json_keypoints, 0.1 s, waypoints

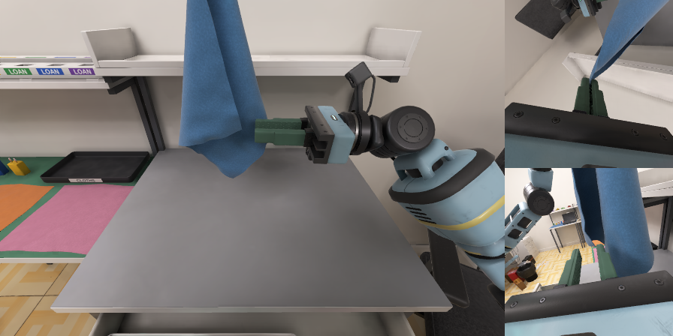R 544 -17 397, 4 100 1, 100 -4 0, 26. L 586 57 648, 39 -68 -62, 59 70 -39, 2. Base. Head 0 36. Camera 243 0 542, 81 0 -59, 0 -100 0
{"right": {"points": [539.8, -136.4, 395.5, 521.5, -15.7, 397.0, 567.2, -17.4, 397.1]}, "left": {"points": [538.5, 138.1, 722.6, 592.0, 64.3, 643.7, 579.0, 49.0, 652.4]}, "base": [0.0, 0.0, 0.000], "head": [-0.001, 0.627]}

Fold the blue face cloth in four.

{"right": {"points": [539.4, -126.4, 395.6, 521.6, -5.6, 397.0, 567.2, -7.5, 397.1]}, "left": {"points": [537.6, 138.9, 723.4, 590.5, 64.4, 645.0, 578.6, 50.4, 652.8]}, "base": [-0.4, 0.0, 0.000], "head": [-0.002, 0.630]}
